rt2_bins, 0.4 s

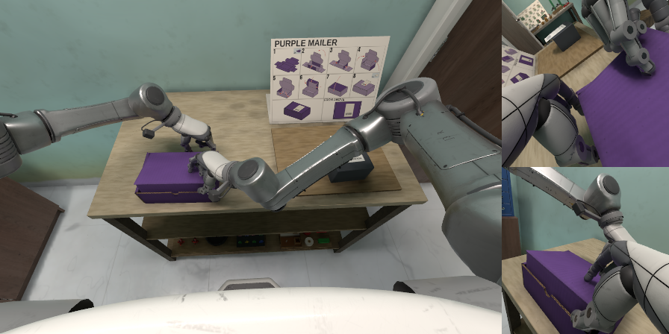R 450 139 926, 0 53 -85, 87 41 26, 31, tips 14 20 134, 16 87 135, 7 47 80, -10 44 71. L 587 142 874, -6 0 -100, 4 100 0, 34, tips 13 -16 134, 16 -85 135, 7 -47 80, -11 -44 71. Base. Head -3 56. Camera 127 -2 1472, 55 -3 -83, -5 -100 0

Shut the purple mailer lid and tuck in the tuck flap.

0 120 128 107 136 122 120 177 127 124 128 128 128 128 128 128 128 128 128 128 128 128 128 128 128 128 171 128 128 128 128 127 128 128 128 128 128 128 128 128 128 128 128 128
